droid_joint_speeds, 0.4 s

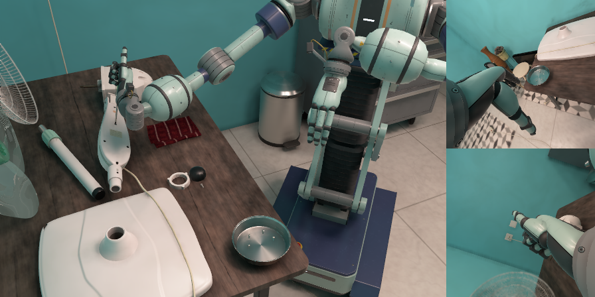R joints 55 33 -13 33 108 112 11, 479 -711 278, -8 -95 31, -100 6 -8, 0, tips 68 94 80, 22 39 61, 5 38 58, -12 34 52. L joints 92 14 -81 107 56 -98 87, 517 -42 258, 0 0 -100, -100 0 0, 96, tips 15 12 123, 21 -106 124, 4 -106 125, -13 -107 122. Torso joints 352. Camera 1496 97 982, -71 -29 -64, -38 93 0

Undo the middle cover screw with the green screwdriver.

[0.13, -0.04, -0.01, -0.28, -0.01, -0.04, 0.15, 1.00, 0.000, 0.000, 0.000, 0.000, 0.000, 0.000, 0.000, 0.000, 0.000, 0.000, 0.000, 0.000, 0.00, -0.01, 0.00, -0.01, 0.00, 0.00, 0.00, 0.00, 0.000, 0.000, 0.000, 0.000, 0.000, 0.000, 0.000, 0.000, 0.000, 0.000, 0.000, 0.000, 0.000]
